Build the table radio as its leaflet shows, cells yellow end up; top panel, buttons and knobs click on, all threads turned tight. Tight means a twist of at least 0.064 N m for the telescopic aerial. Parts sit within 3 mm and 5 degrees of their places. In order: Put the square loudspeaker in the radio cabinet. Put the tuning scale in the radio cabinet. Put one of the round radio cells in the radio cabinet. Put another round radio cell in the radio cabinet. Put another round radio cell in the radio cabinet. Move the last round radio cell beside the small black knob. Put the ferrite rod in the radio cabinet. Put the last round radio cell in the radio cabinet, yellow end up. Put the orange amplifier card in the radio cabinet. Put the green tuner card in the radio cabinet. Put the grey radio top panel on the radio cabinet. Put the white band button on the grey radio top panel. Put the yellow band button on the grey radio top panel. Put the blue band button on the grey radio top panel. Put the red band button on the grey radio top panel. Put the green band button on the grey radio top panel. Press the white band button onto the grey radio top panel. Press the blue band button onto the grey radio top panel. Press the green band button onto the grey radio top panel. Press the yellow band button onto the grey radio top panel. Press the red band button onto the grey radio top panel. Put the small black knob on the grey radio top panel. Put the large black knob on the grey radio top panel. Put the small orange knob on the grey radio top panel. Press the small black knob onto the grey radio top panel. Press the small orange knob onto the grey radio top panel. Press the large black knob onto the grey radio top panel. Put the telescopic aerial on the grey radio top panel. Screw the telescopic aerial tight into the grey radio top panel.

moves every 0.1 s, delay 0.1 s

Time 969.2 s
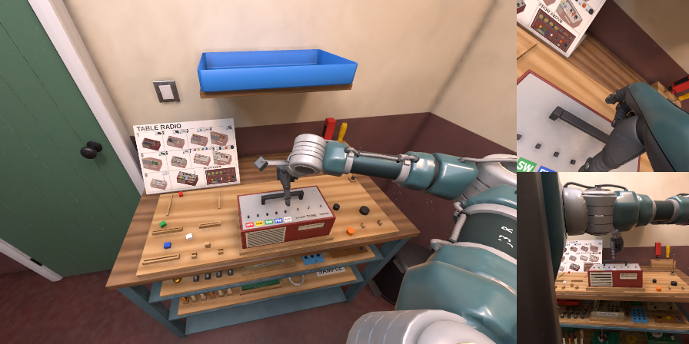C539 R518609359501600496485504599070t515488623i515604624m506544574r490541566l478539559e599554306 E469540

R458505490502497500500t500516501i500488501e474488527
R450507488502496500500i500487500e468487531
R445508486501495501500t500510500i500488500
R445508485501495501500t500512500i500488500
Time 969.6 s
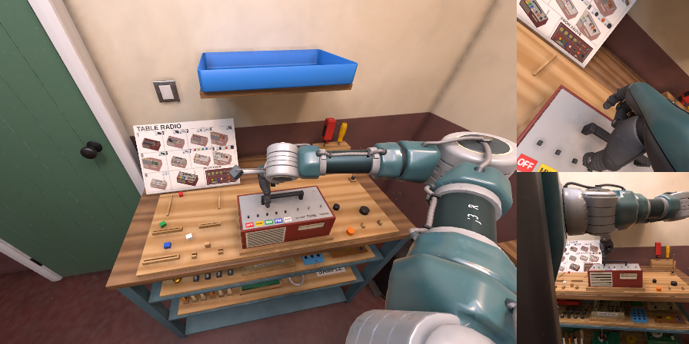C539 R499611355501600498480502598046t515505624i515588625m506544574r490541566l478539559e586548319 E469540

R445508485502495501500t500513500i500487500
R445508485502494500500t500511500i500488500e450495527
R444508485502494501500t500509500i500488500e448495523
R444507486502494501500t500508500i500495500
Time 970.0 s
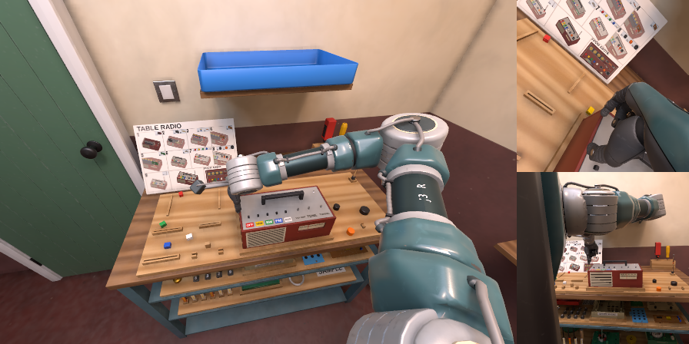C539 R477615349500600501472499596025t515519625i515573625m506544574r490541566l478539559e564546330 E469540

R445508486502494501500t500507500i500495500
R446509486502494501500t501503500i500497500
R447514486502494501500t500504499i500494499e448508509
R450520487503494501500t502520494i503478493m500500498r500500498l501501499e451511506
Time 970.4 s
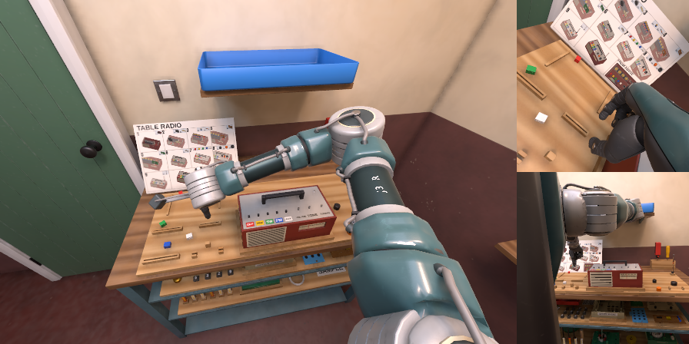C539 R454619344499600503464497593016t515525624i515568625m506544574r490541566l478539559e542547335 E469540

R458531488502495501500t500507499i500493499m500500499r500500499l501500500e457518503
R468538491502496501500t500496501i499505501m500500501r500499500e466523501
R482535495501497501500m500500501r500500501l500500501e479521500
R492528497501498501500m500500501
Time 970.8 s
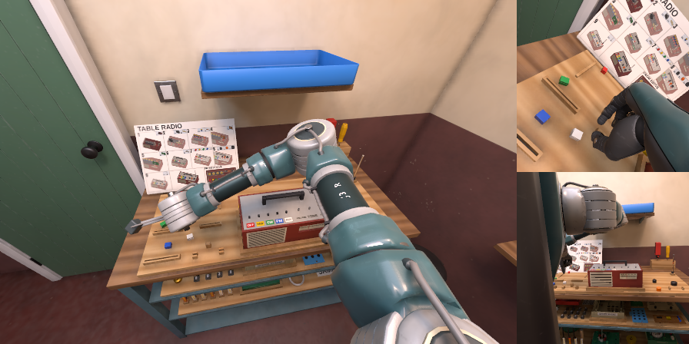C539 R441634341498600505458494591011t515529624i516565625m506544574r490540566l479539559e528556336 E469540

R498517498
R499507498
hold
R500501499
